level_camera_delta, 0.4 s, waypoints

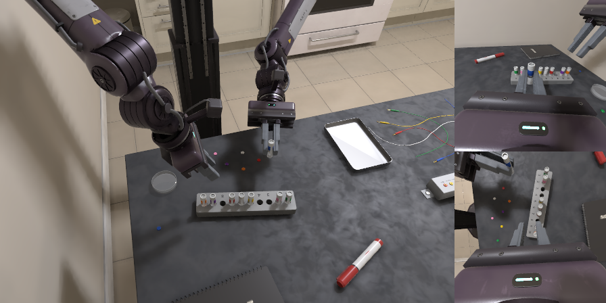R -40 518 411, 43 90 12, 27 0 -96, 24. L 92 547 492, -8 21 -98, -100 0 8, 11. Camera 642, -1 75 66, 100 1 0

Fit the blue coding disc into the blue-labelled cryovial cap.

R415530449491500531500 L500500501500500500495
